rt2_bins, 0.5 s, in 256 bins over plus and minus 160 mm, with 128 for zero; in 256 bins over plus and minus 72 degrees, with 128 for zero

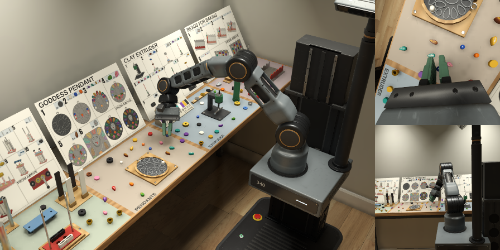R 267 -446 842, 48 32 -82, 55 -83 0, 11. Base. Camera 1399 518 1879, -66 -50 -56, -60 80 0

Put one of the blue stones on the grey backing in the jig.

0 209 168 130 128 128 138 233 128 128 128
